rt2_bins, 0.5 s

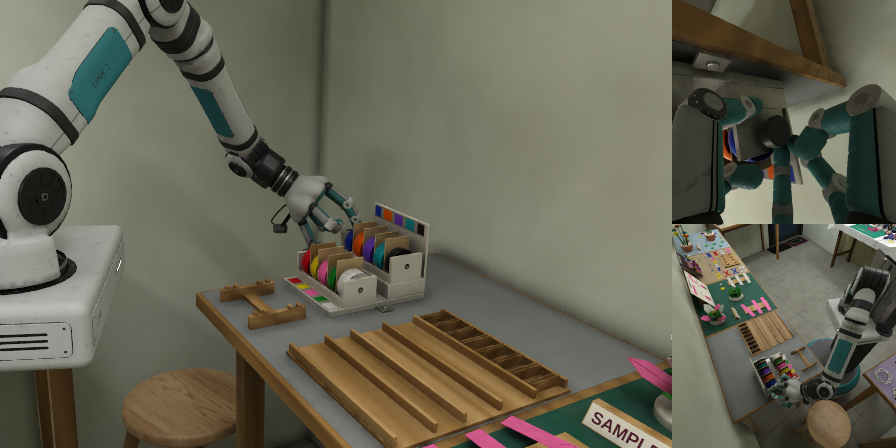R 576 400 76, 81 -24 -54, 59 22 78, 31, tips 0 -47 146, 26 -8 109, 7 9 146, -9 8 146, -26 -9 108. Base. Camera 300 -808 448, 19 94 -28, 98 -18 4

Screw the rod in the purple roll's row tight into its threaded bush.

0 128 128 128 128 128 128 206 128 129 128 128 128 128 128 128 128 131 133 129 128 128 128 128 128 128
